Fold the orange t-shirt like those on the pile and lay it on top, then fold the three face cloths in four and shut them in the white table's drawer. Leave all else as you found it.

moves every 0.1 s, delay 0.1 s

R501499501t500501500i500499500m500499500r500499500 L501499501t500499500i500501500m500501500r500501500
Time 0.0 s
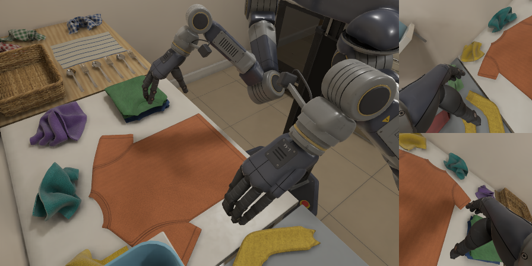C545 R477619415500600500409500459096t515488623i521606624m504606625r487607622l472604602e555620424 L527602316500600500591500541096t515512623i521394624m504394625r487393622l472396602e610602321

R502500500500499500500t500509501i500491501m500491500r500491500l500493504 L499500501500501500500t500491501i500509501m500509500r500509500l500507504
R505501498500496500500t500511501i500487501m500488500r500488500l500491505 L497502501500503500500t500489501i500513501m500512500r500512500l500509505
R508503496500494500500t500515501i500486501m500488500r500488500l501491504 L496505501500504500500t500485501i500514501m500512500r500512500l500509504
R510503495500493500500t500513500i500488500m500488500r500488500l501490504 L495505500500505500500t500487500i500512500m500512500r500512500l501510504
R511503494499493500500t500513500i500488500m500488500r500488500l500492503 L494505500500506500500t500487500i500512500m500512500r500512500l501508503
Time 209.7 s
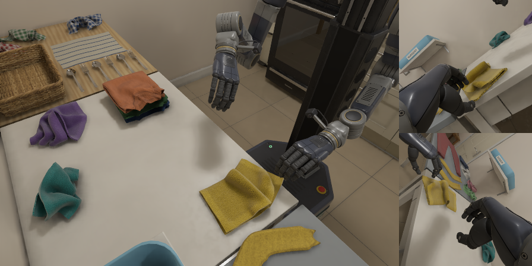C545 R517619402470590469518474405033t515523624i521571625m504571625r487572622l472574610e550629494 L561647362445576466566564539040t515481625i521426625m504425625r488425621l472423609e662616442

Le510500491
Le513500487
Le513500486
Le512500486
Le511500486
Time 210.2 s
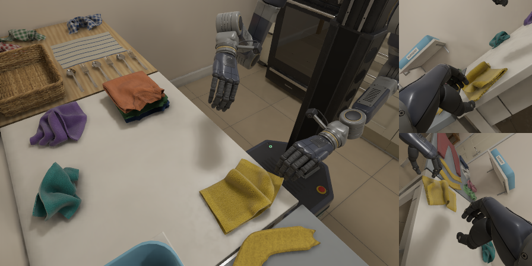C545 R517618402470590469518474405033t515523624i521571625m504571625r487572622l472574610e550629493 L561647362445576467566564539040t515481625i521426625m504425625r488425621l472423609e666616437

L500503501e512499484
L500508501e515499477
L500511501501499499500e521498463
L500511501500499499500e521497455
L499509500
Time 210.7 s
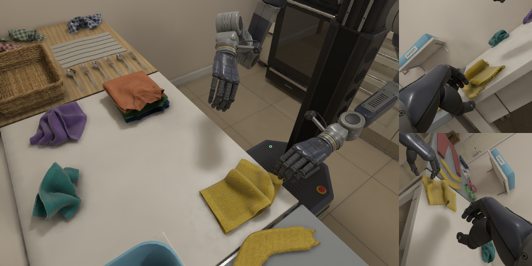C545 R517619402470590469518474405033t515523624i521571625m504571625r487572622l472574610e550629493 L561650362446577467566563540040t515481625i521426625m504425625r488425621l472423609e675616424

L499509501
L500510501
L501510501
L501508501499500501500
L501506501498500503500
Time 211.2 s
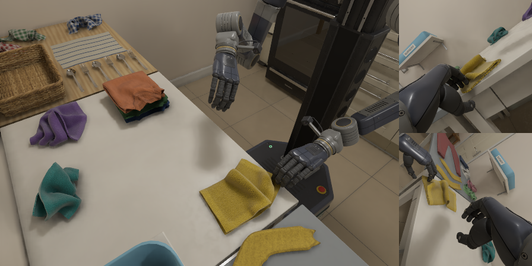C545 R517618402470590469518474405033t515523624i521571625m504571625r487572622l472574610e550629493 L561656362446577466566564540040t515481625i521426625m504425625r488425621l472423609e678615411

L502504501498500504500
L503503502497500504500
L504503503497500505500m501501500
L504502504497500505500i500501500
L504501503498500504500m501502500
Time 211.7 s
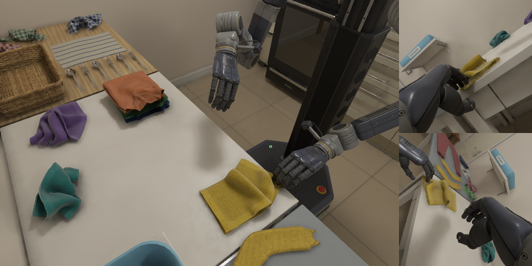C545 R517618402470590470518474405033t515523624i521571625m504571625r487572622l472574610e550629493 L561658362441572463561570537042t515481625i521425625m504424626r488425621l472423609e681613400

L503501503498500503500i500502500m500502499
Lm500502499
Lm500502499
hold
Li500502500m500502500
Lt500494500i500506500m500505500r500504500l500505500
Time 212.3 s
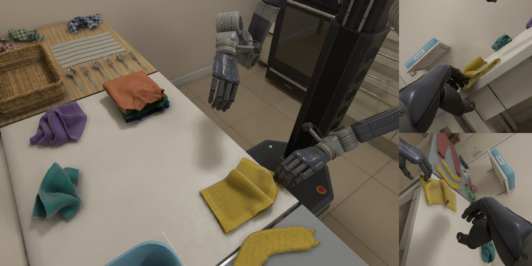C545 R517618402470590470518474405033t515523624i521571625m504571625r487572622l472574610e550629493 L562658363436567461557574535041t515481625i521425625m504425625r488425621l472423609e681612397

L500498500
L499496499t500494500i500506500m500505500r500504500l500505500
L499496499t500495500i500506500m500505500r500504500l500505500
L499495500t500495500i500506500m500505500r500504500l500505500
L499494500t500495500i500507500m500505500r500504500l500505500
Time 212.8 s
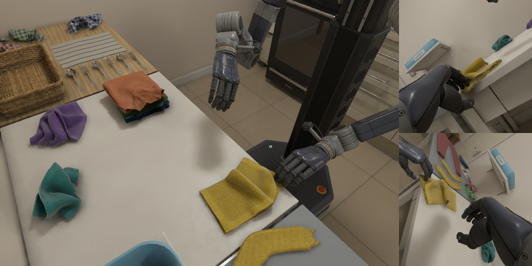C545 R517619402470590470518474405033t515523624i521571625m504571625r487572622l472574610e550629493 L562657363437567461557574535027t515474625i521432626m504431625r488431621l472430609e681612398

L499494500t500495500i500507500m500505500r500504500l500505500
L499495500t500495500i500507500m500505500r500504500l500505500
L499495499t500495500i500507500m500505500r500504500l500505500
L498494499t500495500i500507500m500505500r500504500l500505500
L498495500t500495500i500507500m500505500r500504500l500505500
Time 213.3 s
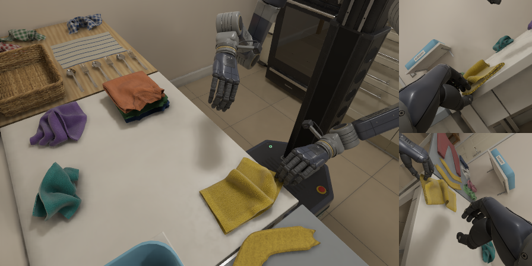C545 R517618402470590470518474405033t515523624i521571625m504571625r487572622l472574610e550629493 L561654362437567461557574535011t515466625i521442626m504439625r488437621l472438609e681612399

Lt500495500i500507499m500505500r500504500l500505500
Lt500495500i500508498m500505500r500504500l500505500
L501499501t500494500m500505500r500504500l500505500
Lt500492499m500505500r500504500l500505500
Lt500496499i499503499m500506500r500504500l500505500
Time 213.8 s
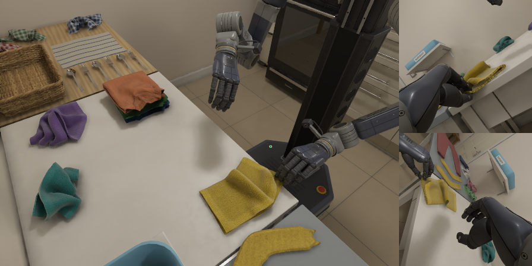C545 R517618402470590470518474405033t515523624i521571625m504571625r487572622l472574610e550629493 L561653362437567461557574535001t515463626i522447626m504446626r488443621l472445609e681612400

Lm500506499r500504500l500505500
Lt500493498i499505499r500505500
Lt502475490i499514494m500506496r500507500
Lt505459480i498522490m501509494
Lt507450470i497527486m501513492
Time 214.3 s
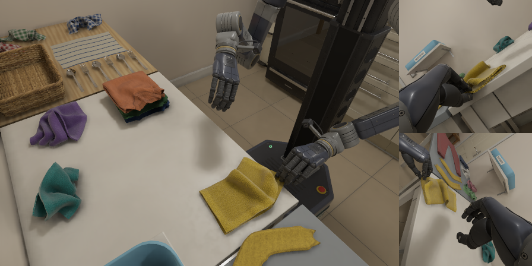C545 R517618402470590470518474405033t515523624i521571625m504571625r487572622l472574610e550629493 L561653362437567461557574535000t515463626i522449626m504449626r488450622l472451609e681612400

hold
hold
hold
L499494500500502499500t507451470
L498488499501503498500e503497498
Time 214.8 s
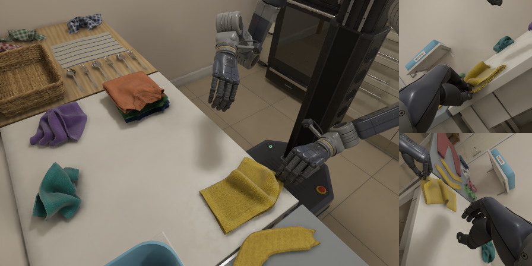C545 R517619402470590470518474405033t515523624i521571625m504571625r487572622l472574610e550629493 L561653362437567461557574535000t515461626i521448626m504451625r488453621l472451609e681612400

L498484499501504498500e503496500
L497484500501505498500e502498504
L497484499501504498500e501500508
L498486499501503498500
L499491500
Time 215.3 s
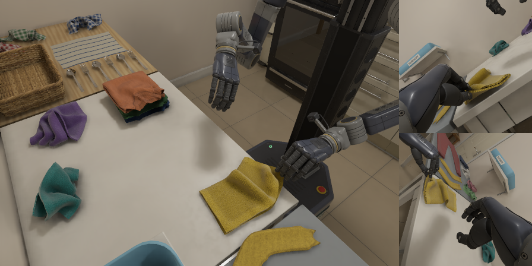C545 R517618402470590470518474405033t515523624i521571625m504571625r487572622l472574610e550629493 L559645362437570468563571531000t515461626i521448626m504452625r488453621l472451609e682611401

hold
hold
hold
L499497500500501500500
L498494499501502499500
L496492499501502498500
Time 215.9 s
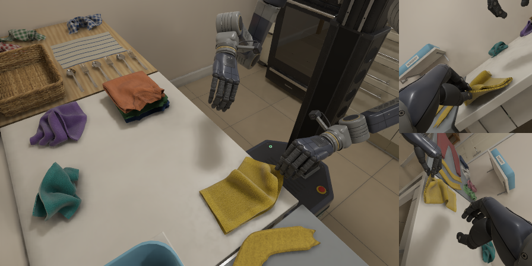C545 R517619402470590470518474405033t515523624i521571625m504571625r487572622l472574610e550629494 L558643361437571469564570531000t515461626i521448626m504452625r488453621l472451609e682612403

L495489499500503498500
L494486498501504498500
L493484497501504498500
L492482496501505497500
L491481495501506496500
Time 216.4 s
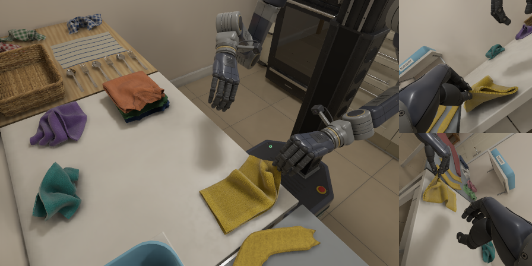C545 R517618402470590470518474405033t515523624i521571625m504571625r487572622l472574610e550629494 L555637360438574473568568528000t515461626i521448626m504452625r488453621l472451609e671619419

L491480494502506496500
L490478495502506496500
L489476495501506496500
L489475494501507495500
L488474493502508495500
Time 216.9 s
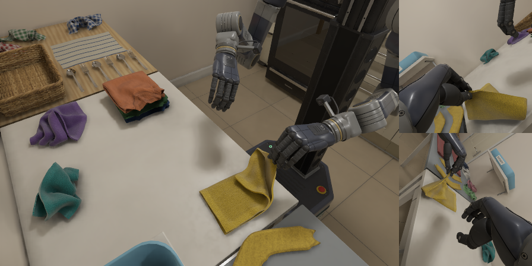C545 R517618402470590470518474405033t515523624i521571625m504571625r487572622l472574610e550629494 L549624357442579483577561521000t515461626i521448626m504452624r488453621l472451609e654628418

L487472493502509496500
L486471494501511496500
L486471494500512496500
L486470493500513497500
L486469492500514497500
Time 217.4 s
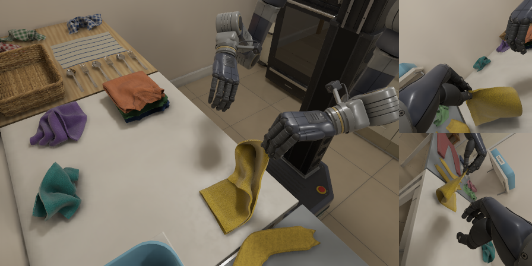C545 R517619402470590470518474405033t515523624i521571625m504571625r487572622l472574610e550629494 L541609353446584495584554506000t516461625i521447626m504452624r488453621l472451609e621632406

L486468493500514497500
L485468493500513496500
L485468493499513496500t506452471
L486468493499513497500
L487468494499513498500e478471465
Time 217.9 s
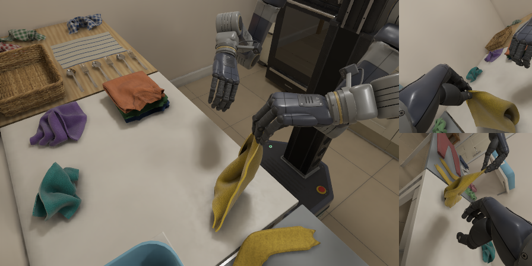C545 R517619402470590470518474405033t515523624i521571625m504571625r487572622l472574610e550629494 L533592349452587508586549484000t516460625i521447626m504452624r488453621l472451609e593619387

L487469494500514498500e488472463
L487471494500513498500e494472463
L488471494499513499500e498472465
L489472494499513500500e501471467
L489473495499512500500e502470470
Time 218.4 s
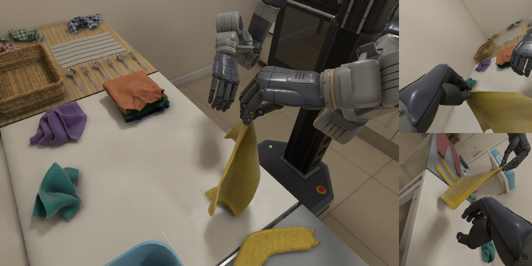C545 R517619402470590469518474405033t515523624i521571625m504571625r487572622l472574610e550629494 L526576345459589519581545462000t516460625i521446627m504452624r488453621l472451609e586603367

L489475496500511500500e501470474
L490477496500511500500e500469478
L491478496499510500500e500469481
L492479497499509500500e500469483
L493482498500508499500e501471486
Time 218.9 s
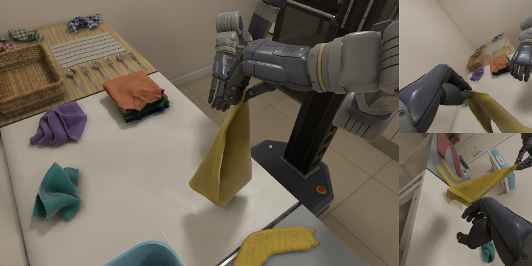C545 R517619402470590470518474405033t515523624i521571625m504571625r487572622l472574610e550629494 L520564343465590526572543445000t516459625i521446627m504452624r488453621l472451609e587586354

L494484498500507499500e502472488
L495486498499506500500
L496488498499505501500
L497490500500505500500
L498492501500504500500
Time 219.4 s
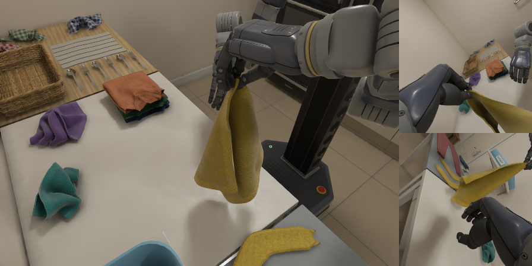C545 R517618402470590470518474405033t515523624i521571625m504571625r487572622l472574610e550629494 L517556341469591530565543437000t516459625i521446627m504452624r488453621l472451609e586572348

L499495501
hold
hold
hold
hold
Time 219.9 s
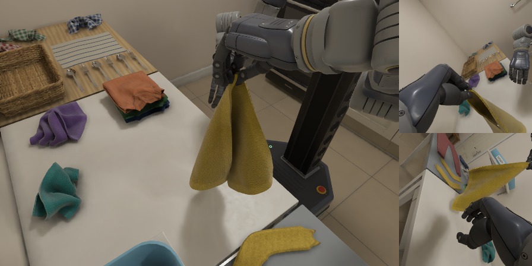C545 R517619402470590470518474405033t515523624i521571625m504571625r487572622l472574610e550629494 L516555341470591530563543435000t516459625i521446627m504452624r488453621l472451609e585568348

hold
hold
hold
hold
hold
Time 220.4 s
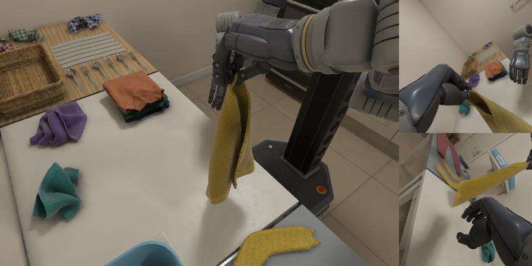C545 R517618402470590470518474405033t515523624i521571625m504571625r487572622l472574610e550629494 L516555341470591530563543435000t516459625i521446627m504452624r488453621l472451609e585568348

hold
hold
hold
hold
hold
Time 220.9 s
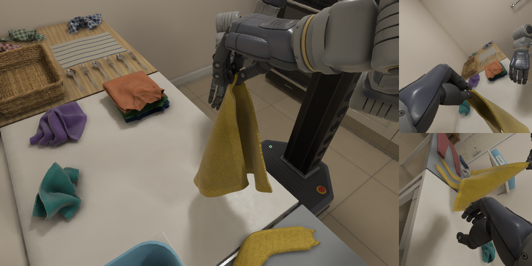C545 R517618402470590470518474405033t515523624i521571625m504571625r487572622l472574610e550629494 L516555341470591530563543435000t516459625i521446627m504452624r488453621l472451609e585568348

hold
hold
hold
hold
hold
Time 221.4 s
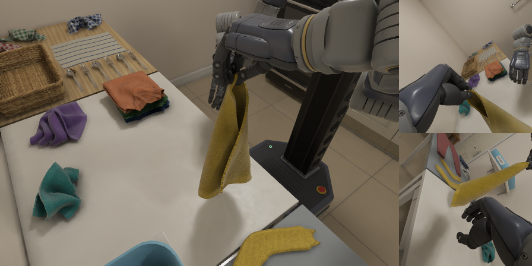C545 R517619402470590470518474405033t515523624i521571625m504571625r487572622l472574610e550629494 L516555341470591530563543435000t516459625i521446627m504452624r488453621l472451609e585568348

hold
hold
hold
hold
hold
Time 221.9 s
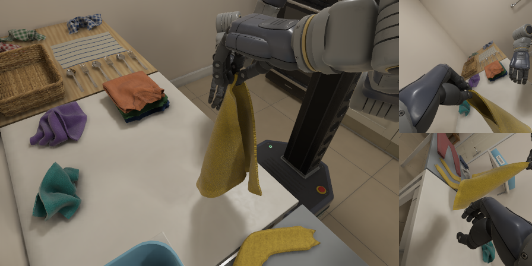C545 R517618402470590470518474405033t515523624i521571625m504571625r487572622l472574610e550629494 L516555341470591530563543435000t516459625i521446627m504452624r488453621l472451609e585568348

hold
hold
hold
hold
hold
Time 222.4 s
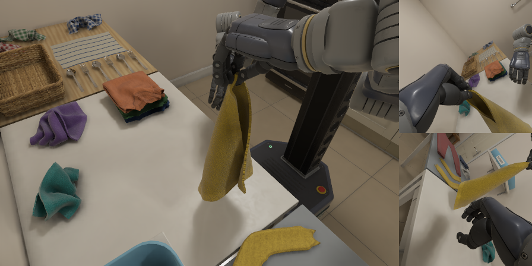C545 R517619402470590470518474405033t515523624i521571625m504571625r487572622l472574610e550629494 L516555341470591530563543435000t516459625i521446627m504452624r488453621l472451609e585568348

hold
hold
hold
hold
hold
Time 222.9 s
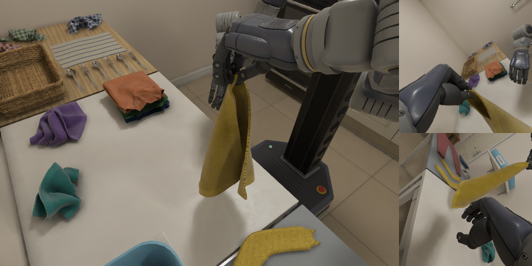C545 R517618402470590470518474405033t515523624i521571625m504571625r487572622l472574610e550629494 L516555341470591530563543435000t516459625i521446627m504452624r488453621l472451609e585568348

hold
hold
hold
hold
hold
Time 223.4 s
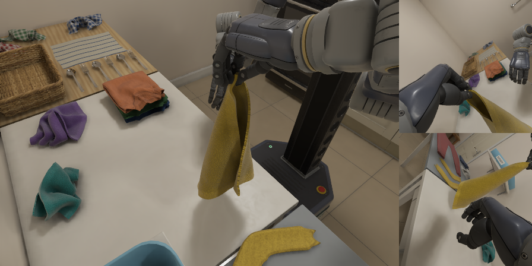C545 R517618402470590470518474405033t515523624i521571625m504571625r487572622l472574610e550629494 L516555341470591530563543435000t516459625i521446627m504452624r488453621l472451609e585568348

hold
hold
hold
hold
hold
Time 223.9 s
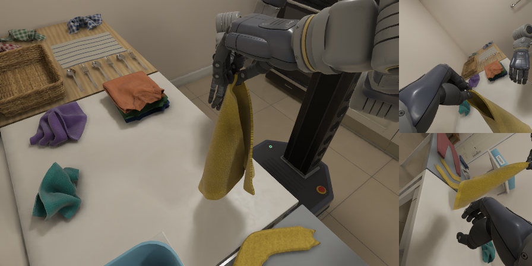C545 R517618402470590470518474405033t515523624i521571625m504571625r487572622l472574610e550629494 L516555341470591530563543435000t516459625i521446627m504452624r488453621l472451609e585568348

hold
hold
hold
hold
hold
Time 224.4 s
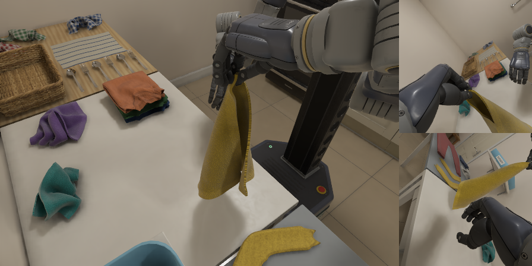C545 R517618402470590470518474405033t515523624i521571625m504571625r487572622l472574610e550629494 L516555341470591530563543435000t516459625i521446627m504452624r488453621l472451609e585568348

hold
hold
hold
hold
hold
